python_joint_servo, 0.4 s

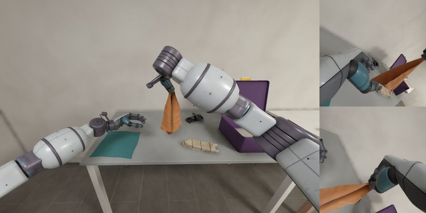R joints 110 25 -57 101 24 -95 22, 872 -60 1212, 44 -42 -79, 88 37 30, 0, tips 20 48 153, 29 61 154, 6 59 154. L joints 87 46 -61 81 139 -32 8, 875 117 992, -12 -97 -21, -99 12 0, 44, tips 22 -26 153, 30 -90 155, 6 -90 154. Torso joints 405. Base. Head 0 24. Camera 239 0 1390, 91 0 -41, 0 -100 0
right.servo_j([1.919, 0.429, -0.998, 1.754, 0.421, -1.653, 0.392])
right.gripper.move(0.000)
right.move_thumb(0.020, 0.048, 0.153)
right.move_index(0.029, 0.061, 0.154)
right.move_middle(0.006, 0.059, 0.154)
left.servo_j([1.519, 0.808, -1.068, 1.414, 2.435, -0.556, 0.148])
left.gripper.move(0.044)
left.move_thumb(0.022, -0.026, 0.153)
left.move_index(0.030, -0.090, 0.155)
left.move_middle(0.006, -0.090, 0.154)
torso.move(0.405)
base.move(0.000, 0.000, 0.000)
head.move(0.000, 0.420)

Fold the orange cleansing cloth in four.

right.servo_j([1.890, 0.482, -0.953, 1.787, 0.523, -1.519, 0.280])
right.move_thumb(0.025, 0.074, 0.143)
right.move_index(0.029, 0.043, 0.146)
right.move_middle(0.007, 0.053, 0.151)
left.servo_j([1.495, 0.710, -1.016, 1.346, 2.468, -0.685, 0.101])
left.move_middle(0.006, -0.091, 0.154)
